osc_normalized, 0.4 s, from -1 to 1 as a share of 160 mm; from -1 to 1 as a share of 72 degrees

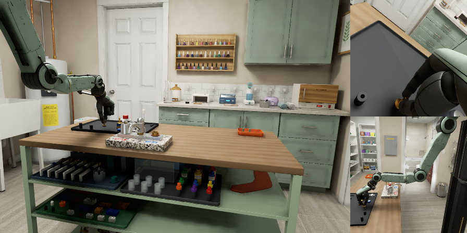R 701 81 884, 0 0 -100, 99 13 0, 0, tips 19 42 148, 22 66 150, 8 52 79, -13 50 70. Base. Camera -402 -769 1143, 93 34 -17, 34 -94 2

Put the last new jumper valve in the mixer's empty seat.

[-0.119, -0.323, 0.234, -0.002, -0.007, 0.000, 0.99, 0.000, 0.000, 0.000, 0.000, 0.000, 0.000, 0.000, -0.001, 0.006, 0.000, 0.000, 0.008, 0.000, 0.000, 0.000]
